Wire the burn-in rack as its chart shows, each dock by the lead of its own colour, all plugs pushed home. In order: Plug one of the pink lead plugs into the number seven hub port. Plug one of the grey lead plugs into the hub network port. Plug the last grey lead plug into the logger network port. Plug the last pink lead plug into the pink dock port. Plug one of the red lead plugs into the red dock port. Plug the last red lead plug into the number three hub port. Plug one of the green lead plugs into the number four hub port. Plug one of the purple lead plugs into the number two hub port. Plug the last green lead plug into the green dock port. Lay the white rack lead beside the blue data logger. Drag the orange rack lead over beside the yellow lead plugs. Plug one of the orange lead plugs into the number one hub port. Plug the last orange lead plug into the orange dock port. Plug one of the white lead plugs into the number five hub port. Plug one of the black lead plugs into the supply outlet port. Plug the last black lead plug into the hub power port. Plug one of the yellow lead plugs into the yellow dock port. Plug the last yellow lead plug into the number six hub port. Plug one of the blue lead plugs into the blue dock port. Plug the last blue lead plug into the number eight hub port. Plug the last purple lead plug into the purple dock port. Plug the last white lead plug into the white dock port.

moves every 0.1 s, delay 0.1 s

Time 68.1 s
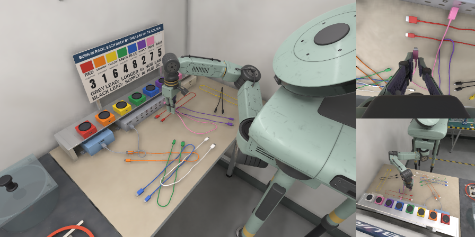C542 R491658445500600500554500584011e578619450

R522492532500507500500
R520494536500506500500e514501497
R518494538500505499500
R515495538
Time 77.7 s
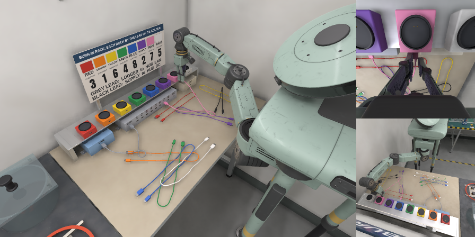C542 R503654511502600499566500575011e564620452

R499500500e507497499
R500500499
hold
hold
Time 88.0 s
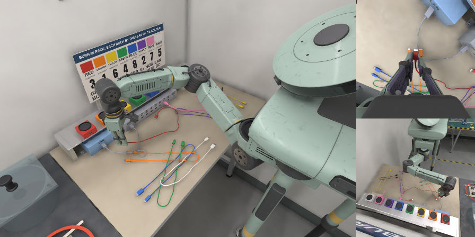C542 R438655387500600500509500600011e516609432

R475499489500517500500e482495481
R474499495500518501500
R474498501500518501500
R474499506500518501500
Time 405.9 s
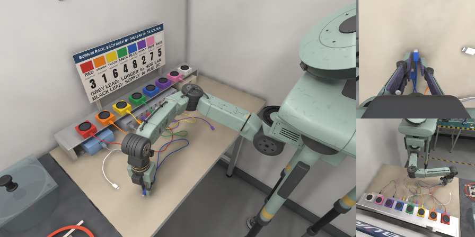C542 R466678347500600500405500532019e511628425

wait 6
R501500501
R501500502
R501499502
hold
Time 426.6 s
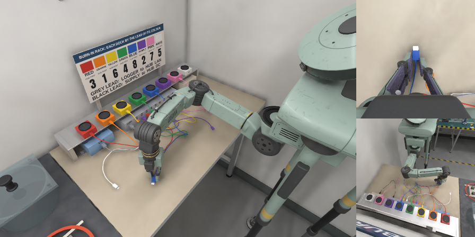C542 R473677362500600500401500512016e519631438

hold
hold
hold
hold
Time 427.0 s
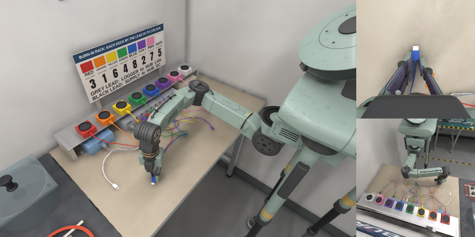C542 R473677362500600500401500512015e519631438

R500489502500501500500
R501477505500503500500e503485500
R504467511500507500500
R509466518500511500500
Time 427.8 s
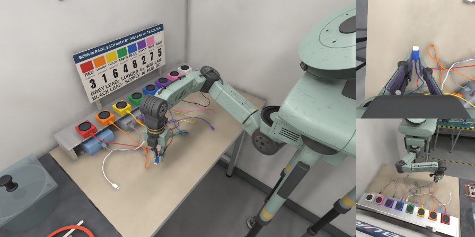C542 R479659375500600500407500537015e530618445

R519480537501518499500e534488521
R519481538501518499500
R519481538501518500500
R518483538500518500500e537492516
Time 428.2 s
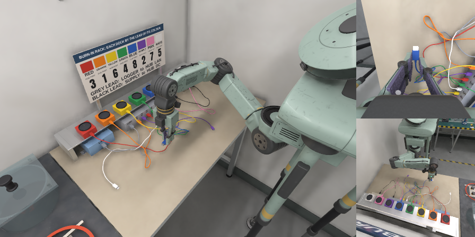C542 R487651391500600500420500560015e544613454

R517487535500518499500
R517492533500519499500
R516498534500519499500
R514502533500518500500e532500511
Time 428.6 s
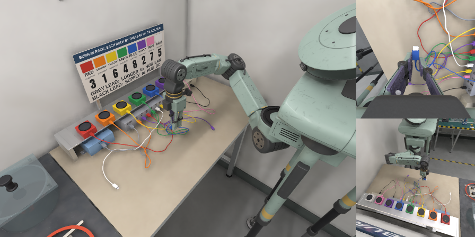C542 R495646405500600500439500579015e560611460

R513504533501518500500
R513505534501519500500
R513505533500519499500
R514504532500519499500e530501505
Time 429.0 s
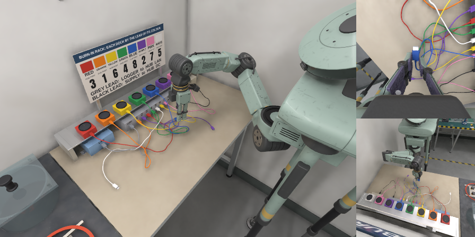C542 R500648420500600500463500593015e573611465

R513503531500518500500
R512502532501518500500
R512502533500518500500
R513503534500519500500e527500500
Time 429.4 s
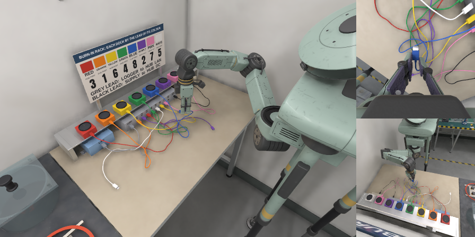C542 R506649433500600500489500599015e585613466

R512505533500519500500
R509506530501518500500
R504508530501518500500
R500511529500518500500
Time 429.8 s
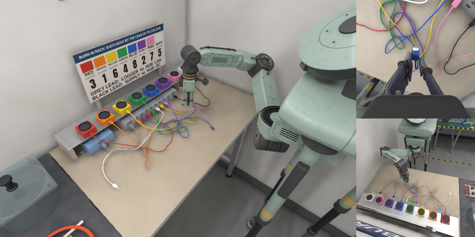C542 R511651447500600500516500599015e595614466

R494516527500518500500e502501500
R489519526501519500500
R485520526501519500500
R484521526500518500500
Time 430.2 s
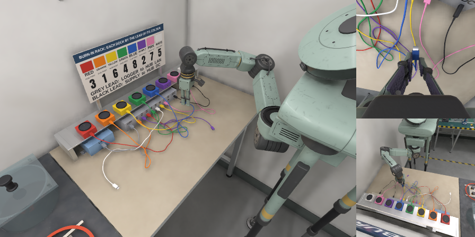C542 R508658458500600500542500591015e596615467

R483522529500517500500
R481522530501516501500e486507503
R476522529501511501500
R473519527501505501500
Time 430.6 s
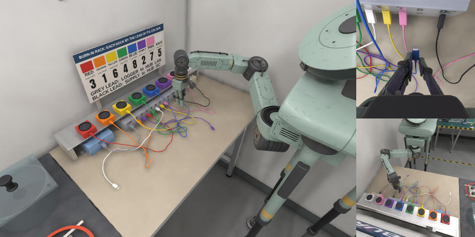C542 R500667471500600500563500578015e590618468

R476514521
R482508514e483503500
R489503508
R494500503
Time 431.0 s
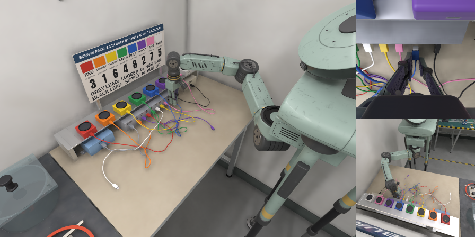C542 R492672478500600500565500576015e581622469

R497501502
R498501502
hold
hold
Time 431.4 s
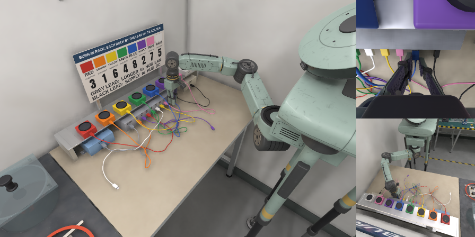C542 R490673480500600500565500576015e580622469

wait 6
R499500500
R498500500
R498501501
R498501501
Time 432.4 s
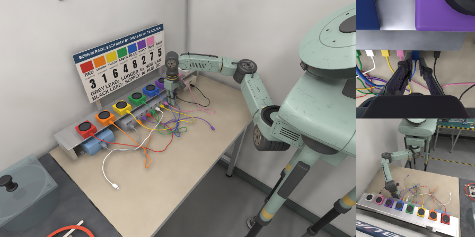C542 R490673480500600500565500576015e579622469

hold
R498501501
R498501502
R497501503
R496501504
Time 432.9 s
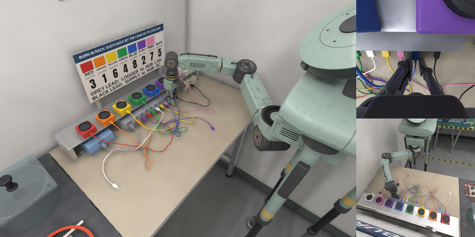C542 R489673480500600500565500576015e578622469

hold
R497501503
hold
hold
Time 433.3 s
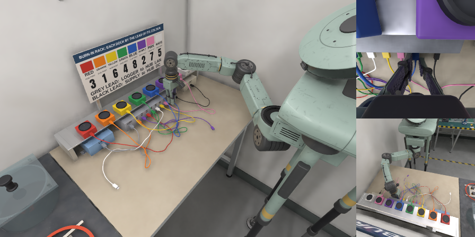C542 R489672480500600500564500576015e578622469

R498502502501500501500
hold
hold
hold
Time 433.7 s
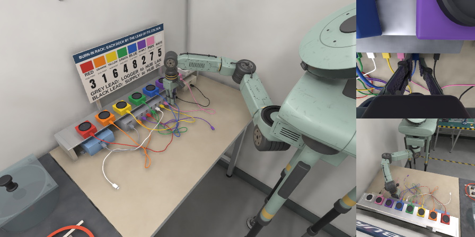C542 R489672480500600500564500576015e578622469

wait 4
R497501503
R496501504
R495501505
R495502504
R495502504
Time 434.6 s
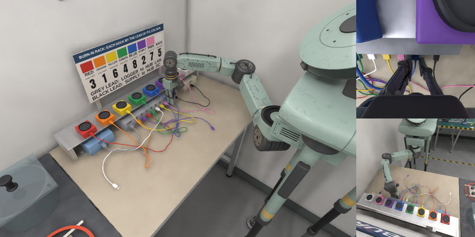C542 R488672481500600500564500577015e577622469

R494502504
R493502505
R493502507
hold
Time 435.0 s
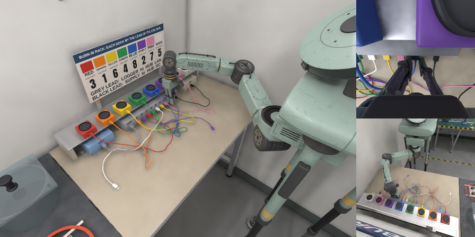C542 R488672481501600499564500577015e576623469

hold
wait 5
R494503506
R496503505
R497502504
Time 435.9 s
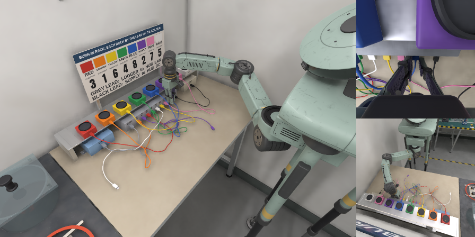C542 R488672481502600499564500577015e575623469

R498502502
R499501501
R500501500
hold
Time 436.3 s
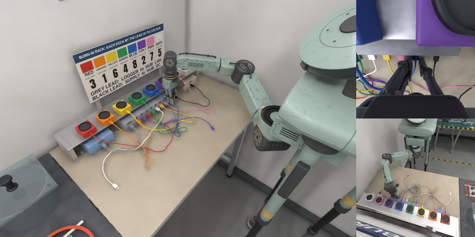C542 R488672481500600500564500577015e577623469

hold
R500500500
hold
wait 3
R501500500500500500514
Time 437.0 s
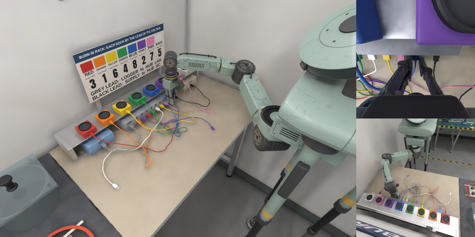C542 R488672481500600500564500577015e577623469

R501500500500500500507
hold
hold
hold
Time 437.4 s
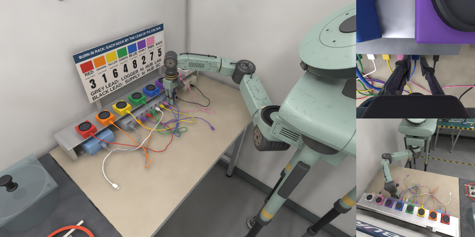C542 R488672481500600500564500577022e578623469

hold
R501489499e501491497
R504478498500499500500
R510470494500494500500
R515470491500488500500
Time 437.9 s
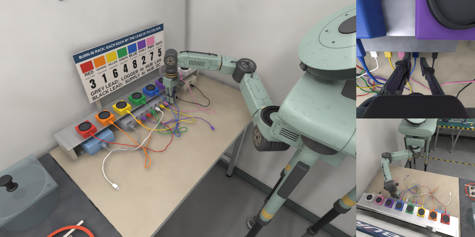C542 R489668481499600501564500577022e578620468

R518479490500484500500
R519487490500482499500e517495500
R518494491500482499500
R518495491499482499500
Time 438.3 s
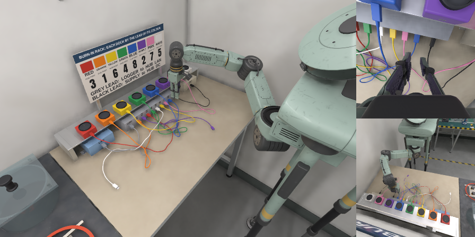C542 R496659477499600501546500589022e584616468

R518495490499482500500
R518495490500482500500e516500500
R518495490500482499500
R518496489499482499500
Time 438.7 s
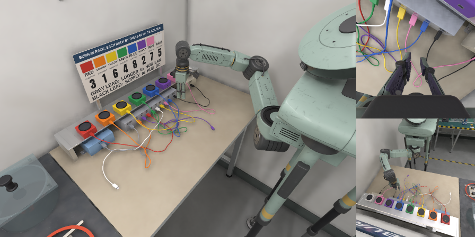C542 R503657472499600501522499598022e592617468

R517497488499482499500
R515497488500482500500e513502499
R514498489500482500500
R513499490500482499500e513496497
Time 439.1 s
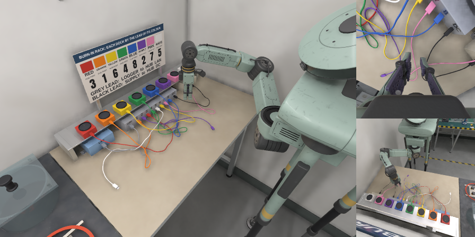C542 R511655467500600500495499600022e598618468

R513501489499482499500e514490495
R512501488500482500500
R511501487500482500500
R511502488500482500500e508505501
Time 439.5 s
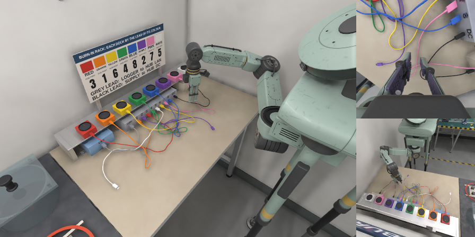C542 R516655463500600501469499595022e604617466

R510503488499482500500
R510504488499482500500e510499497
R510505489500482499500e512492494
R511504488500482499500
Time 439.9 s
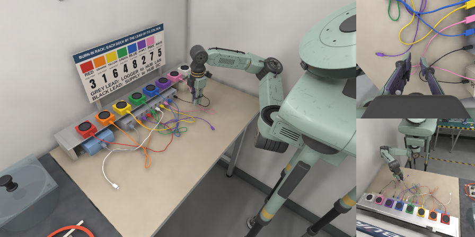C542 R520656458499600500447499585022e608618466

R511504488500482500500
R510505488499482500500e508507500
R509505488500482500500e509498497
R510504487500482500500e511492495
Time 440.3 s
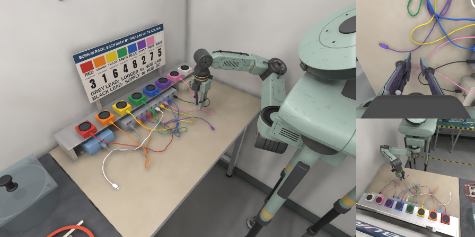C542 R525658452500600500425499566022e612619465

R510504488500483500500
R510505489499483499500e507505499
R509505488499482499500
R508503488500482500500
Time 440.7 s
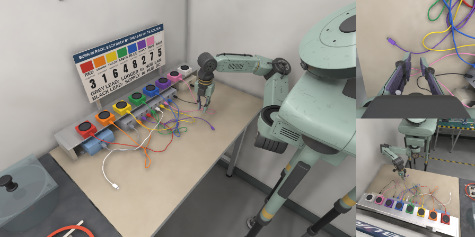C542 R528660448499600501412499547022e615618464

R509503488500482500500e508501498
R510506488500482500500e511493494
R510507488500482500500
R509508489499482500500e506509501
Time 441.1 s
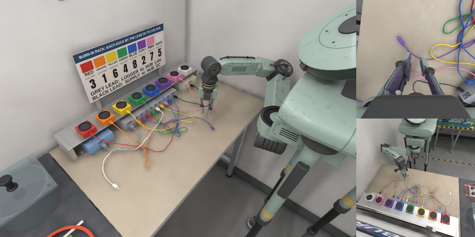C542 R532662443500600500402500522022e619619463

R510511490499482500500
R511512489500482500500e509504498
R511512488500482500500e511497494
R510512488500482499500
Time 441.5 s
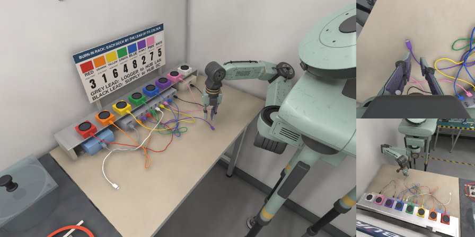C542 R537666437499600500400499492022e622623463

R508511491500486500500
R505508494500490500500e503507500
hold
hold
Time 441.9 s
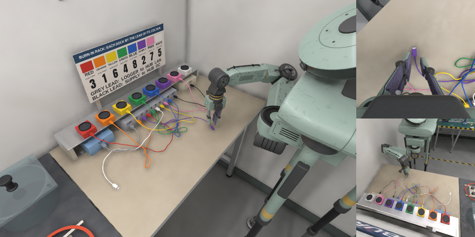C542 R540671433500600500404500471022e625625462

hold
R500500500
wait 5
R500502502500499500500
R500504503500498500500
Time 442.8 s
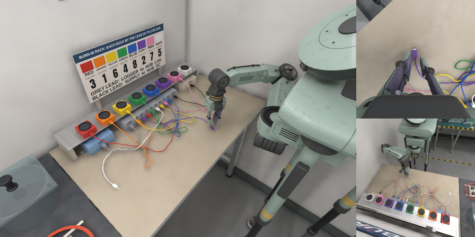C542 R540671433500600500404500471022e625624462

R499506504500497500500
R498508504500497500500
R499510502
R500511500500499500500
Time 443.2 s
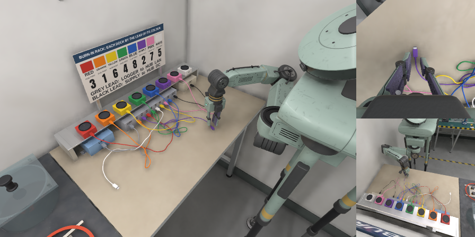C542 R540673435500600500406500467022e625627463

R501508500
R500506501
hold
hold
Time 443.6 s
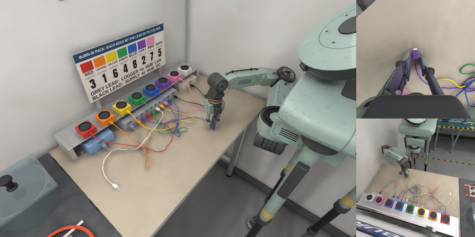C542 R540677435500600500406500466022e625629463

hold
hold
R501500500
hold
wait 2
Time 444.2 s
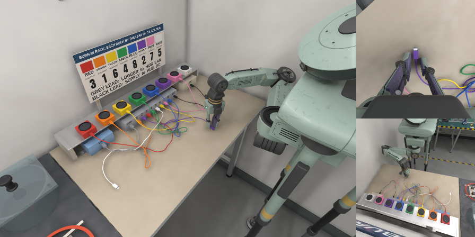C542 R540677435500600500406500466022e625629463

R500500500500500500484
hold
hold
hold
hold
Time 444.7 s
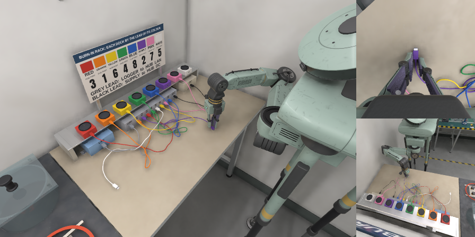C542 R540677435500600500406500466012e625629463

hold
hold
hold
hold
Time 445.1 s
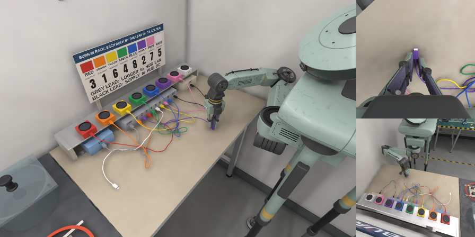C542 R540677435500600500406500466011e625629463

hold
R500500500500500500515
R500500500500500500506
hold
hold
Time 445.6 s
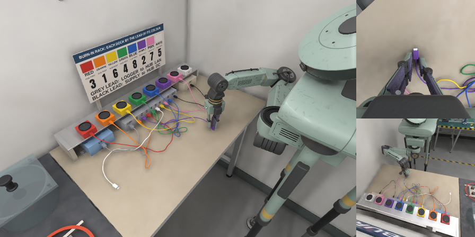C542 R540677435500600500406500466018e625629463

hold
hold
R500501499
R500502499
hold
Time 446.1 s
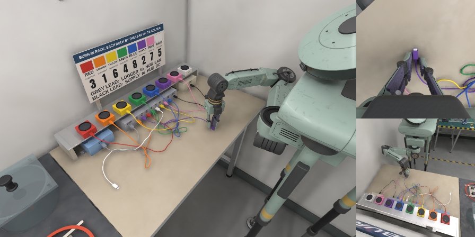C542 R540677435500600500406500466018e625629463

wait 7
R500500500500500500489
hold
hold
hold
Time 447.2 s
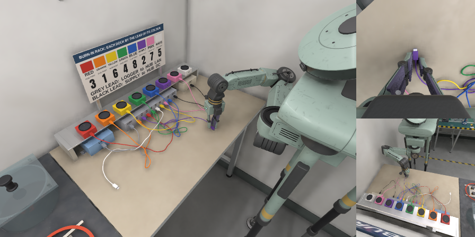C542 R540678435500600500406500466012e625630463

hold
hold
hold
hold
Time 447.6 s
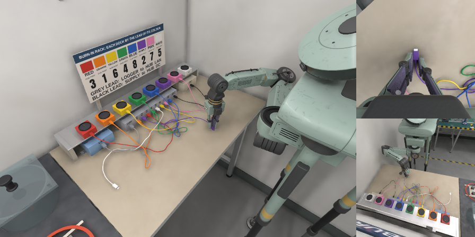C542 R540678435500600500406500466012e625630463

hold
hold
R499493502500502500500
R498485504500504500500e499489498
R496477506500506500500
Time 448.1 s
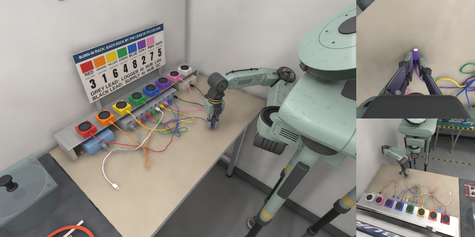C542 R540676435500600500405500468011e625629463

R494472508500510500500
R493473510500514500500e497479496
R494478511500517500500
R494481512500518500500
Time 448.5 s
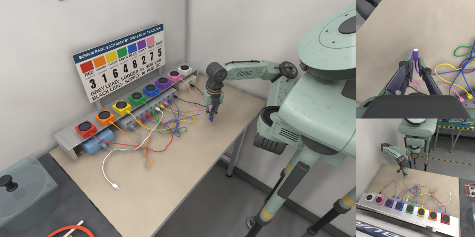C542 R538665439500600500401500484011e623622462

R494484513500518500500
R494486512500518500500e499484495
R495487512500518500500
R495488512500518500500
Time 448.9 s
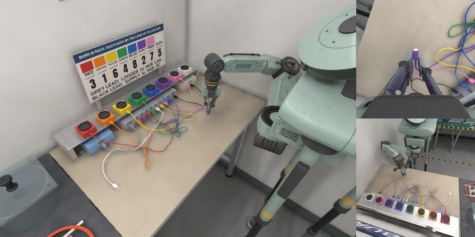C542 R535658444500600500401500510011e623615460

R495488513500519500500
R495488513501518500500e499484493
R496488512501518500500
R495489511500518500500
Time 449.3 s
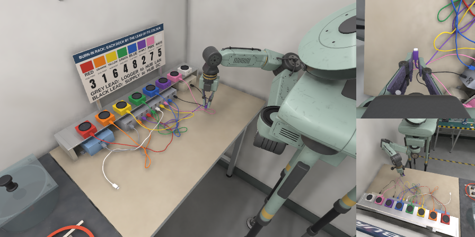C542 R533653449500600500407500537011e622609458

R494491511500518501500e495496501
R493493511500518500500e492502505
R493494510500518500500
R492494510501518500500
